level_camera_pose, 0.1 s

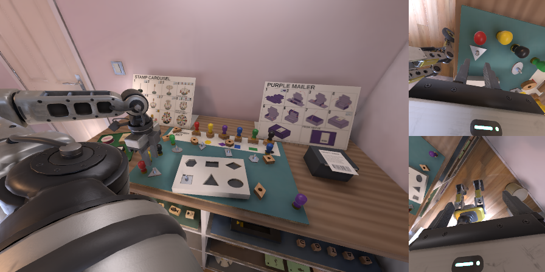R 303 47 -42, 0 100 0, 64 0 -76, 110. L -189 345 354, 0 100 0, 27 0 96, 32. Base. Head 50 35. Camera 441, 0 57 82, 100 0 0
R576512239500600500564500424110 L453586339500600500527500596032 B500500500 E500500

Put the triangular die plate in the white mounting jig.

L451587339500600500525500597032
